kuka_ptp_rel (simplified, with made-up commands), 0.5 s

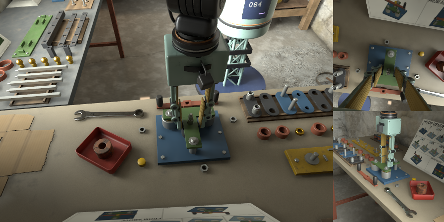R joints 28 53 89 0 37 -28, 799 -404 81, 0 0 -100, 1 -100 0, 50. Torso joints 166. Camera 1179 -469 562, -65 0 -76, 6 100 -5

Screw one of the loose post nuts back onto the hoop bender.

PTP_REL {A1 -0.13, A2 -1.38, A3 -0.38, A4 0.00, A5 1.71, A6 0.13}
